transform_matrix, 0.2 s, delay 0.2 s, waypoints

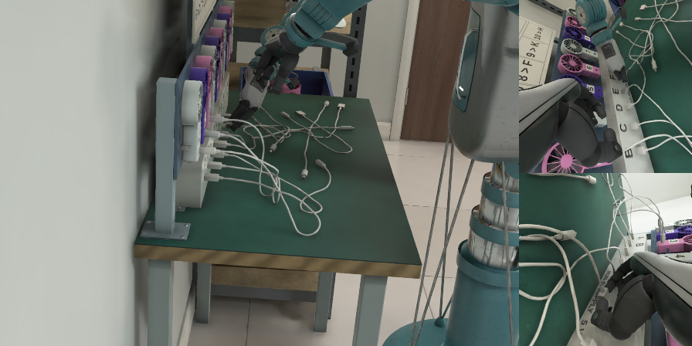R 623 -23 40, 54 8 -84, -14 99 0, 5, tips 18 33 106, 18 61 108, 6 46 62. L 523 169 190, 33 21 -92, -53 85 0, 11, tips 17 -28 106, 18 -65 108, 6 -44 74. Base. Camera 309 1539 605, 14 -91 -39, -98 -18 6
right matrix: -0.828 -0.141 0.542 0.623 -0.117 0.990 0.079 -0.023 -0.548 0.002 -0.837 0.040; gripper: 0.005; thumb: 0.018 0.033 0.106; index: 0.018 0.061 0.108; middle: 0.006 0.046 0.062
left matrix: -0.777 -0.533 0.334 0.523 -0.489 0.846 0.212 0.169 -0.396 0.001 -0.918 0.190; gripper: 0.011; thumb: 0.017 -0.028 0.106; index: 0.018 -0.065 0.108; middle: 0.006 -0.044 0.074
base: 0.000 0.000 0.000

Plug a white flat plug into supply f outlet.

right matrix: -0.828 -0.141 0.542 0.622 -0.117 0.990 0.078 -0.022 -0.548 0.002 -0.837 0.040; gripper: 0.000; thumb: 0.018 0.042 0.101; index: 0.019 0.051 0.102; middle: 0.007 0.046 0.062
left matrix: -0.778 -0.532 0.336 0.524 -0.487 0.847 0.213 0.170 -0.398 0.002 -0.918 0.191; index: 0.017 -0.066 0.108; middle: 0.006 -0.043 0.073
base: 0.000 -0.001 0.000
